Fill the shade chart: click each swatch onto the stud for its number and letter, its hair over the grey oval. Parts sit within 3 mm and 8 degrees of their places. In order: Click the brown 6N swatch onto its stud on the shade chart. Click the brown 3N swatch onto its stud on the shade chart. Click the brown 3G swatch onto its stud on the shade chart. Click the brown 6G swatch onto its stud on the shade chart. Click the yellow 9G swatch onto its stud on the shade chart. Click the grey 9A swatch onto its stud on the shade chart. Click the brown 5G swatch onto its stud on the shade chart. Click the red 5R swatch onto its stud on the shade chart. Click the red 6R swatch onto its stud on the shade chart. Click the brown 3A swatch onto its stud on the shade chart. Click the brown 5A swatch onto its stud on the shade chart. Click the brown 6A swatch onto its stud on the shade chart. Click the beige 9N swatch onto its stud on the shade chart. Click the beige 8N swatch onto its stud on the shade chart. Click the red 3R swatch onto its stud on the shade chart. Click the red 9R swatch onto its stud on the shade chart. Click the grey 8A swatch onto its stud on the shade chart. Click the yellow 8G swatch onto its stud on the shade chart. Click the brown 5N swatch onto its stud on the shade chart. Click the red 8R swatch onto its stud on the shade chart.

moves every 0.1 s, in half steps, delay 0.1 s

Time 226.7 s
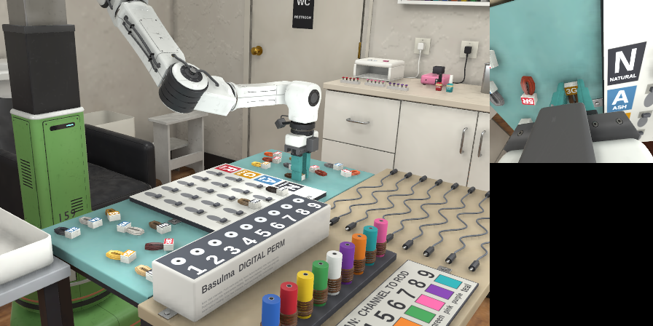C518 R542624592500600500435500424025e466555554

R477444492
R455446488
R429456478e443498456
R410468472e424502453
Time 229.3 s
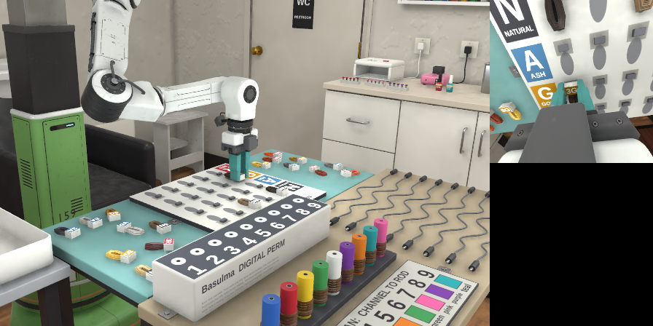C518 R499620579500600500436500423025e424557538

R502518501
R500522500
R500524500
R500522500
R500512500
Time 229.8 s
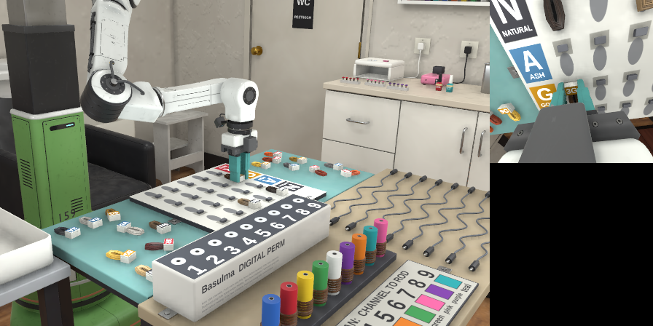C518 R499621579500600500436500423025e424558538

R500502500
R500500500
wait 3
R500508500
R500516500
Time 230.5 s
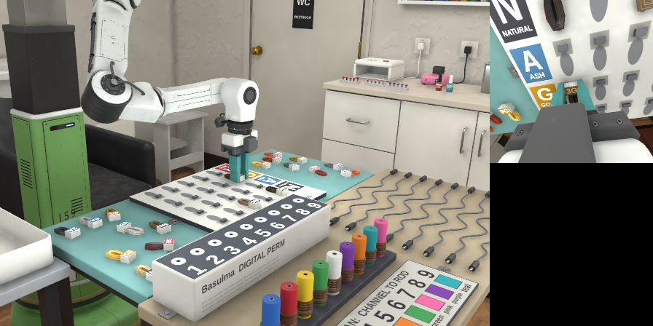C518 R499621579500600500436500423025e424558538

R500522500
R500528500
hold
R500526500
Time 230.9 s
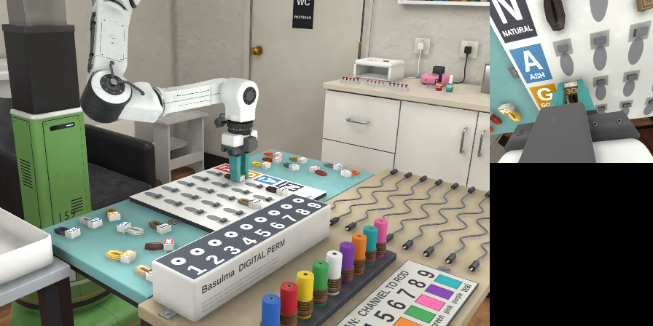C518 R499621579500600500436500423025e424558539

R500514500
R500504500e502496496
R500502500
hold
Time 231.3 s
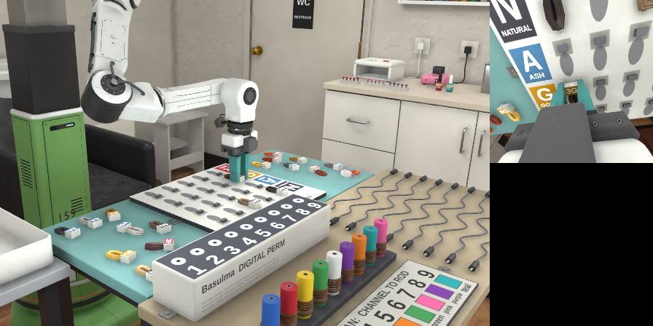C518 R499621579500600500436500423025e424558538

hold
R500500500
R500498500
hold
hold
R500498500500500500512
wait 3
R500498500
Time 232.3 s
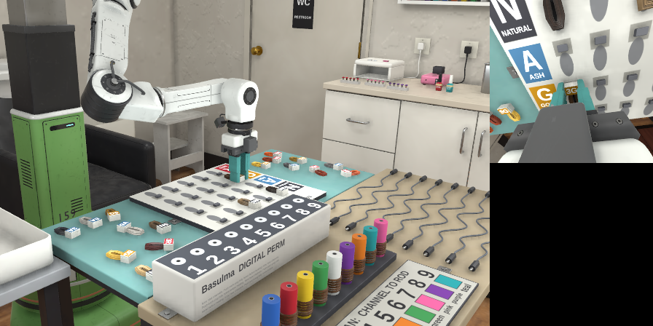C518 R499621579500600500436500423029e424557538

hold
hold
hold
R500482500500500500514
R503464503
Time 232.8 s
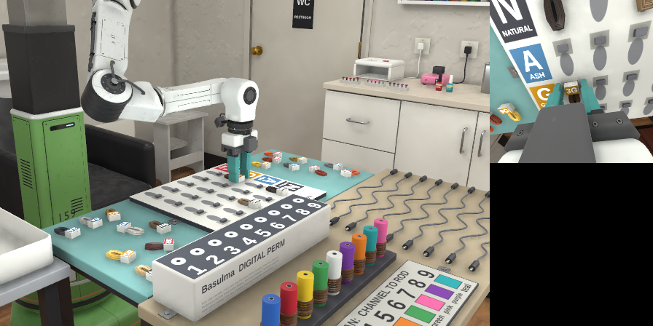C518 R499621579500600500436500423037e424557538

R518454519
R534456538500502500500
R553464559500504500500
R567472572500506500500e596510534
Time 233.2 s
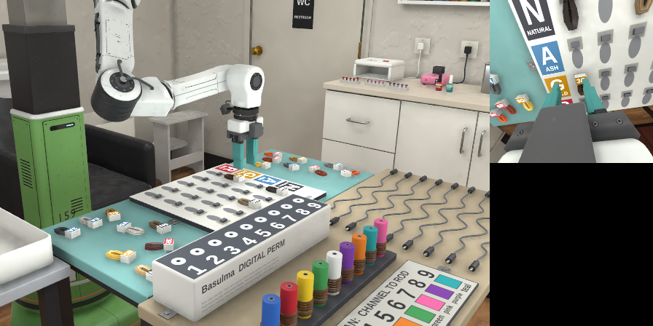C518 R504612584500600500435500424048e430557538

R577484580500508500500e604508542
R577490580500508500500e601506549
R576496582500506500500e594504555
R576498582501506498500e590500560
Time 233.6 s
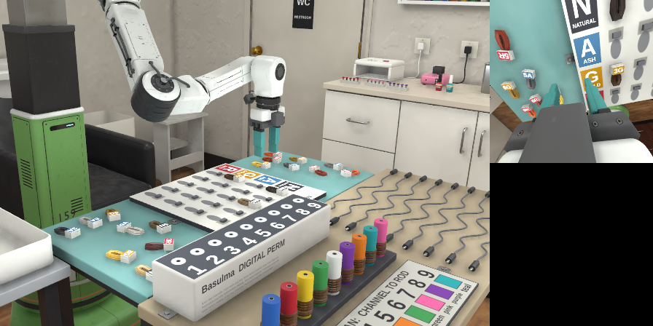C518 R520608601499600500431499427051e450559547

R577504580501508498500e584496562
R575512580501508498500e581492565
R575520580499508497500e577488570
R574528577499506497500e571488574
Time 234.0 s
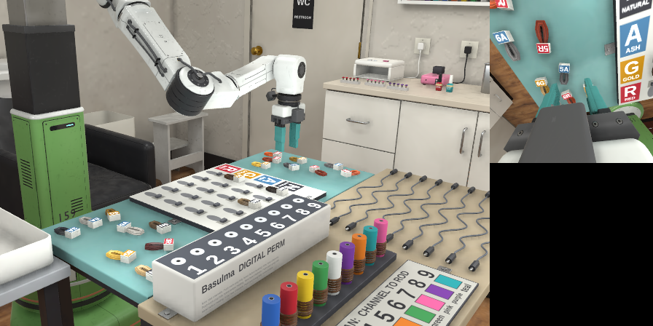C518 R536610618499600500427499431051e469558560

R562534563501504498500e555492565
R546538546501504498500e535496550
R526532522
R511522505
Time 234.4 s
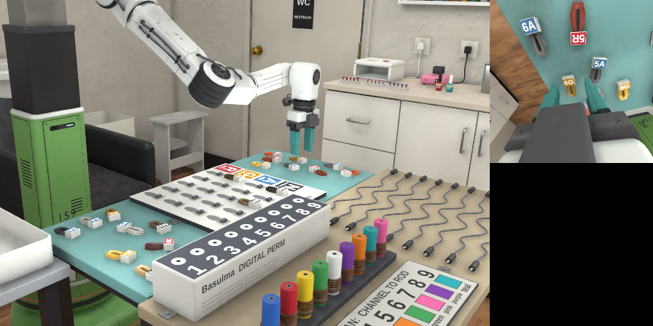C518 R546616629499600500425499434051e481556574

R501510498
hold
hold
hold
R500516500500498500460
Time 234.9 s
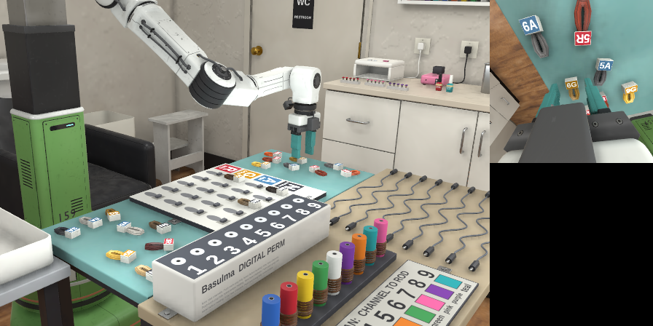C518 R548619630500600500425500434051e482556576

R497530501500496500460
R497528501500498500460
R500514500
R500504500500500500460
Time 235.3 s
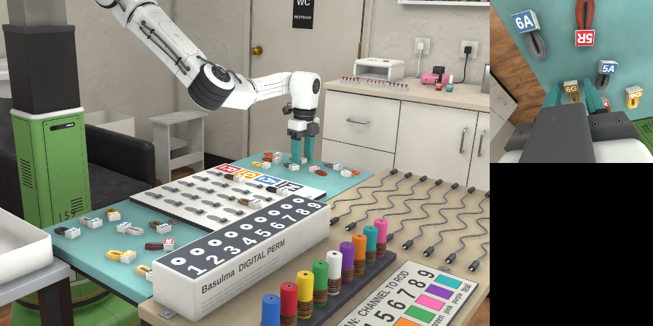C518 R547624630500600500426500433042e481558577

hold
R500500500
hold
hold
hold
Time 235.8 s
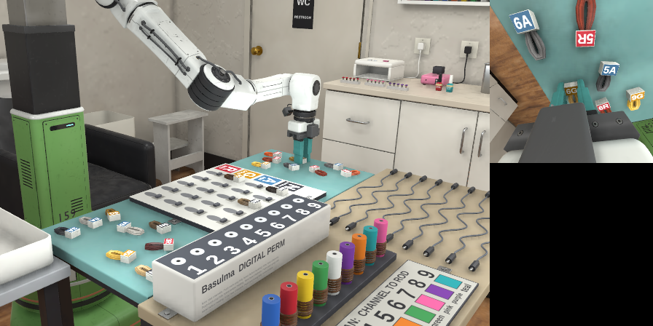C518 R547624630500600500426500433025e481558577

hold
R500476500
R497452497
R484440482e494486467
R467442464500498500500e480490450
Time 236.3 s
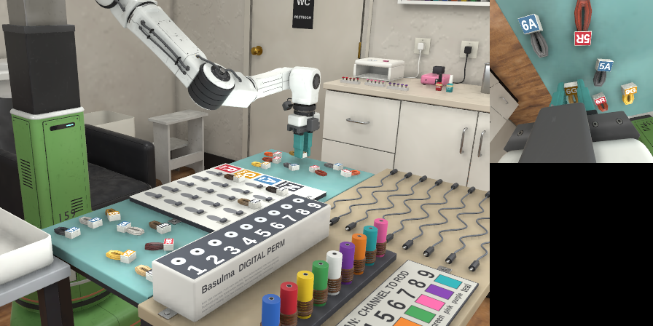C518 R547618630500600500426500433025e481557576

R449450446e459500439
R438462432499496502500e441510434
R430478425499496502500e430514433
R429488422501496503500e424512437
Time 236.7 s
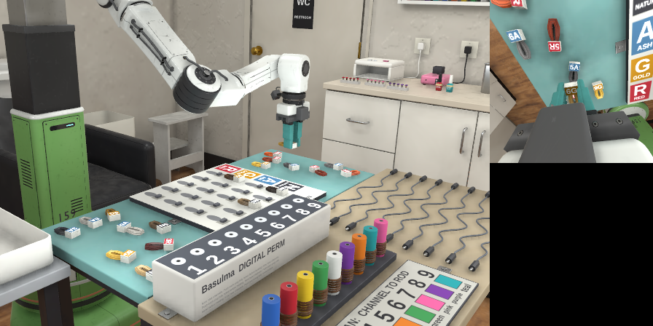C518 R536609618501600500428501431025e473557564

R429494422501494503500e418510441
R431498423499494502500e424490433
R430502425e427474427
R429500422499496502500e420474433
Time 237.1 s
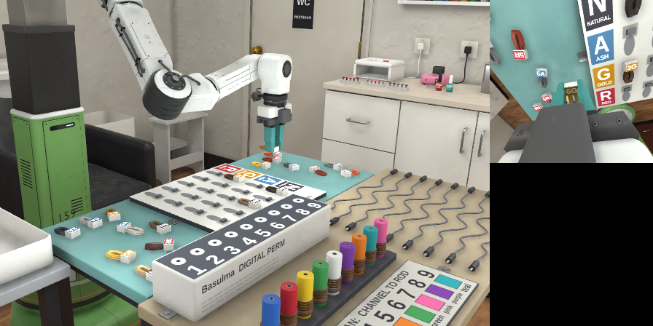C518 R522607602501600500430500429025e457558550

R428500424e412484445
R428500424500496500500e408486455
R431500423500494500500e407480458
R431500423e406476465
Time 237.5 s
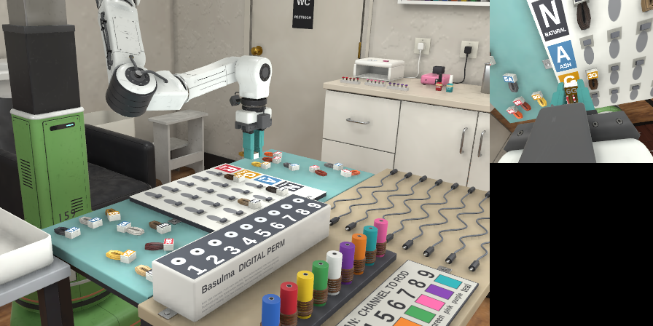C518 R507608585501600500432501427025e438554538

R431504423499496502500e406474471
R431510423499496502500e404474476
R431518423499496502500e400486490
R434526426500496500500e402490500
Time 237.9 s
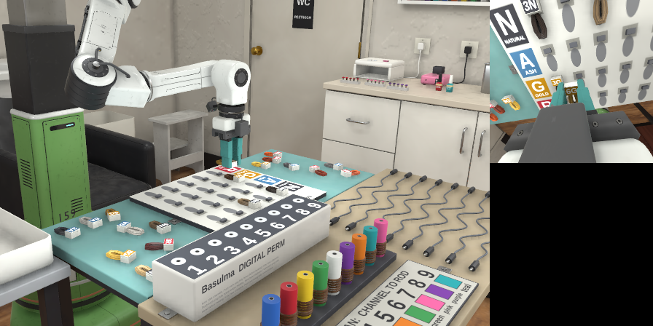C518 R492609569500600500435500424025e418549531

R445534440500496500500
R460536457
R480530476
R492520492
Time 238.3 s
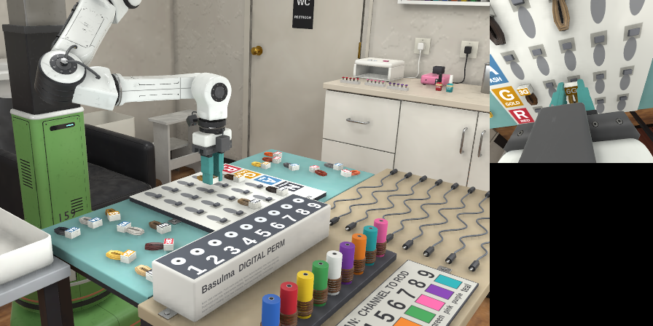C518 R482616558500600500436500423025e401547532

R498510499
hold
hold
hold
R502506501
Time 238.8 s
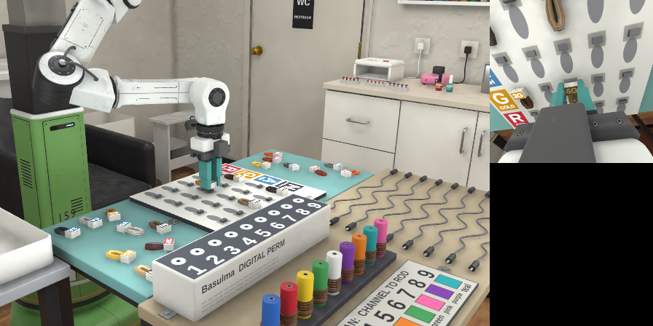C518 R481618557500600500436500423025e400547532

R502512501
R502512501
R501508498
R500504500
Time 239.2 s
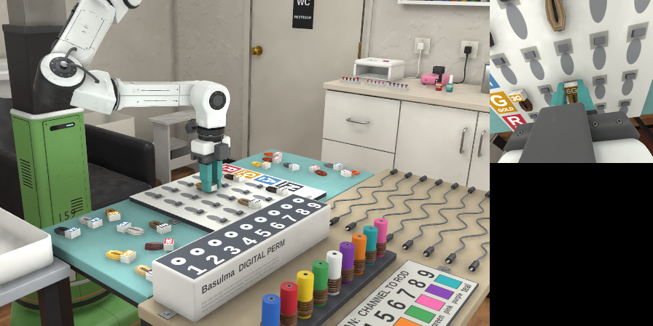C518 R482620557500600500436500423025e401548533

hold
R497504501
R498504499
R500510500
R500516500
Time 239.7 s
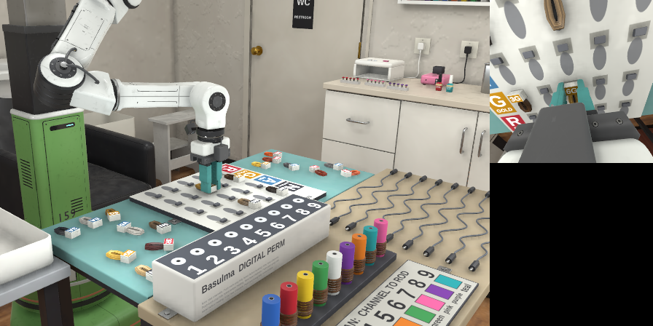C518 R481621557500600500436500423025e400549533

R500520500
R500528500
hold
R500526500
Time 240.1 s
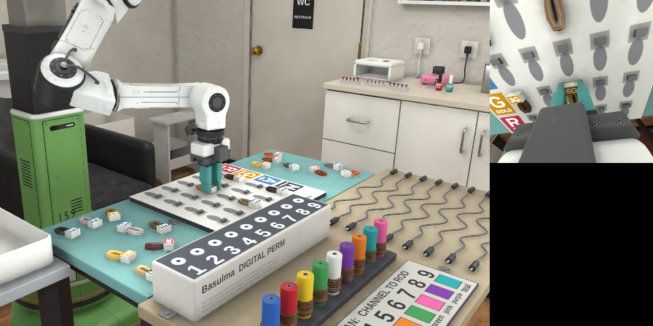C518 R481621557500600500436500423025e401549533

R500512500
R500502500
R500498500
hold
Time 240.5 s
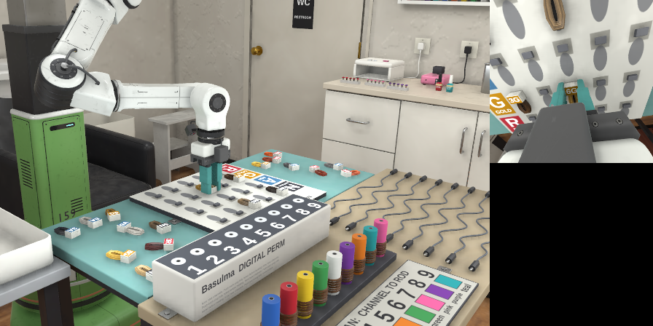C518 R481621557500600500436500423025e401549533

hold
R500498500500500500512
hold
hold
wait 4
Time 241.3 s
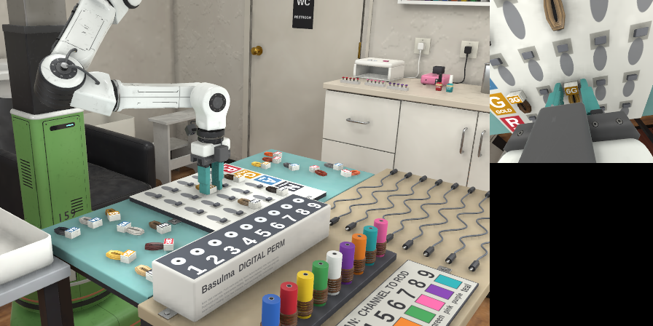C518 R481621557500600500436500423037e401549533

hold
R502482501500500500514
R505464504
R513454521
R525456543e538498492
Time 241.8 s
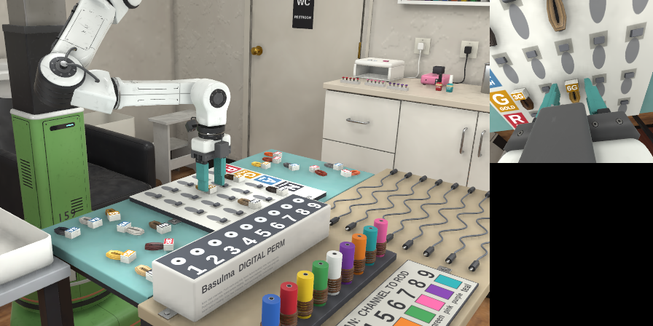C518 R482618558500600500436500423051e401548533

R541464567e564512499
R554472584500498500500e584526507
R558482594e594534518
R560490595e597534526
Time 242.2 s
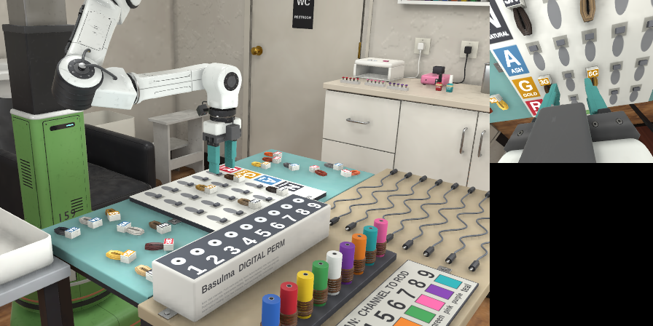C518 R490610570500600500437500423051e413550532

R560496593e598534535
R559500592e596532541
R558504594500498500500e593528548
R558510594e590526554
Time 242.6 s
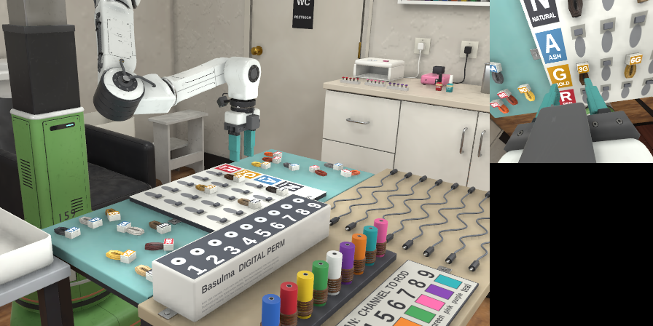C518 R502609590499600500437500422051e434557539

R558520594e586522558
R556528589e579520560
R547534574501498498500
R534538553
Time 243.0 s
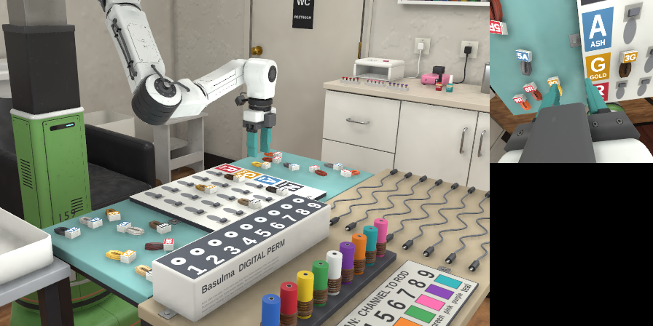C518 R514612609499600500438499422051e452562551

R519532528
R507522509
hold
R500502500
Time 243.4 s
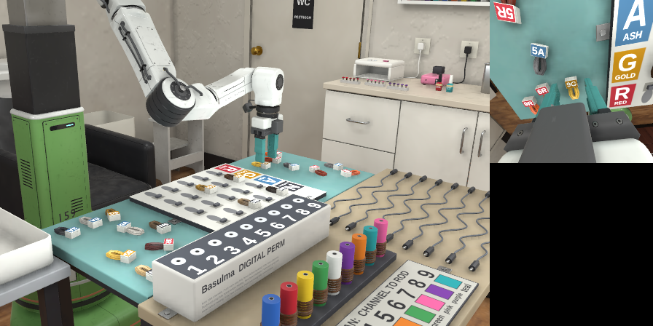C518 R519619617499600500438500421051e457564558

hold
hold
hold
R500516500500500500460
R500530500500500500460
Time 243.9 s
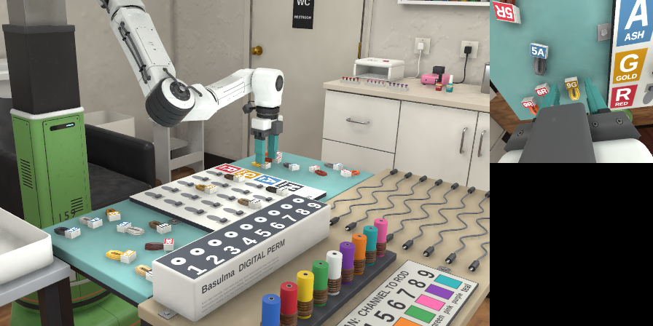C518 R519620617500600500438500421051e457565558

R500526500500500500460
R500514500500500500460
R500504500500500500462
hold
